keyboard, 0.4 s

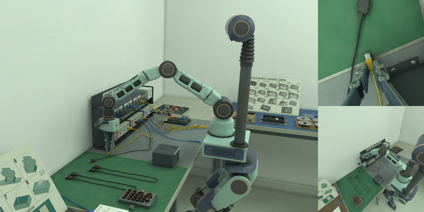R -257 713 1621, 1 100 2, -89 0 46, 13. Base. Camera 1536, 0 27 96, 100 -2 0

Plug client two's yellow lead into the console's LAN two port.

> d6 r15 s3 e1 x13
